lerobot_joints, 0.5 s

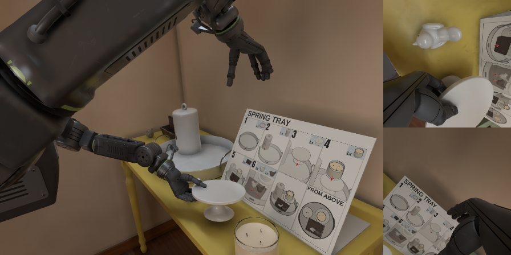R joints 125 21 -110 93 -94 69 -107, 568 -29 415, 0 0 -100, 100 0 0, 81, tips 13 -10 103, 18 89 104, 3 90 105, -11 90 102, -24 88 86. L joints 23 47 -57 109 56 -29 164, 471 62 96, 50 -87 1, -3 -1 100, 6, tips 15 -32 104, 19 -52 105, 3 -50 105, -11 -46 102, -24 -47 92. Torso joints 775. Base. Camera 139 -509 517, 46 83 -32, 86 -51 -10
{"right_j1.pos": 124.6, "right_j2.pos": 20.9, "right_j3.pos": -110.4, "right_j4.pos": 93.3, "right_j5.pos": -93.7, "right_j6.pos": 69.0, "right_j7.pos": -106.5, "right_grip.pos": 100, "right_thumb_x.pos": 12.5, "right_thumb_y.pos": -10.3, "right_thumb_z.pos": 103.3, "right_index_x.pos": 17.7, "right_index_y.pos": 89.0, "right_index_z.pos": 104.3, "right_middle_x.pos": 3.3, "right_middle_y.pos": 89.6, "right_middle_z.pos": 105.3, "right_ring_x.pos": -10.5, "right_ring_y.pos": 89.9, "right_ring_z.pos": 102.2, "right_little_x.pos": -23.7, "right_little_y.pos": 87.8, "right_little_z.pos": 85.8, "left_j1.pos": 22.9, "left_j2.pos": 47.1, "left_j3.pos": -57.0, "left_j4.pos": 108.8, "left_j5.pos": 55.8, "left_j6.pos": -29.5, "left_j7.pos": 163.5, "left_grip.pos": 8, "left_thumb_x.pos": 15.2, "left_thumb_y.pos": -31.9, "left_thumb_z.pos": 103.9, "left_index_x.pos": 19.3, "left_index_y.pos": -51.7, "left_index_z.pos": 105.1, "left_middle_x.pos": 2.9, "left_middle_y.pos": -50.2, "left_middle_z.pos": 105.2, "left_ring_x.pos": -10.8, "left_ring_y.pos": -45.6, "left_ring_z.pos": 102.0, "left_little_x.pos": -23.6, "left_little_y.pos": -47.1, "left_little_z.pos": 92.1, "t1.pos": 775.1, "forward.pos": 0.0, "left.pos": 0.0, "turn_left.pos": 0.0}

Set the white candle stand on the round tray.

{"right_j1.pos": 124.7, "right_j2.pos": 20.9, "right_j3.pos": -110.3, "right_j4.pos": 93.3, "right_j5.pos": -93.7, "right_j6.pos": 69.1, "right_j7.pos": -106.6, "right_grip.pos": 100, "right_thumb_x.pos": 12.5, "right_thumb_y.pos": -10.3, "right_thumb_z.pos": 103.3, "right_index_x.pos": 17.8, "right_index_y.pos": 89.0, "right_index_z.pos": 104.3, "right_middle_x.pos": 3.3, "right_middle_y.pos": 89.6, "right_middle_z.pos": 105.3, "right_ring_x.pos": -10.6, "right_ring_y.pos": 89.9, "right_ring_z.pos": 102.2, "right_little_x.pos": -23.7, "right_little_y.pos": 87.8, "right_little_z.pos": 85.8, "left_j1.pos": 18.6, "left_j2.pos": 46.3, "left_j3.pos": -45.9, "left_j4.pos": 116.2, "left_j5.pos": 56.0, "left_j6.pos": -39.4, "left_j7.pos": 163.9, "left_grip.pos": 0, "left_thumb_x.pos": 17.7, "left_thumb_y.pos": -64.7, "left_thumb_z.pos": 84.4, "left_index_x.pos": 16.9, "left_index_y.pos": -32.2, "left_index_z.pos": 97.0, "left_middle_x.pos": 3.9, "left_middle_y.pos": -37.7, "left_middle_z.pos": 99.2, "left_ring_x.pos": -10.2, "left_ring_y.pos": -40.6, "left_ring_z.pos": 99.7, "left_little_x.pos": -23.4, "left_little_y.pos": -47.7, "left_little_z.pos": 92.1, "t1.pos": 774.3, "forward.pos": 0.0, "left.pos": 0.0, "turn_left.pos": 0.0}
